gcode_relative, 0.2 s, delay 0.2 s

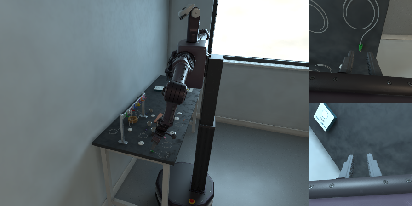R 282 -482 220, 24 -29 -93, -78 52 -36, 28. L 210 311 53, 32 -5 -95, 15 99 0, 28. Base. Camera -54 1323 885, 23 -87 -44, -97 -26 1

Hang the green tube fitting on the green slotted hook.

T2 G91 G1 X4.2 Y-1.1 Z-13.6
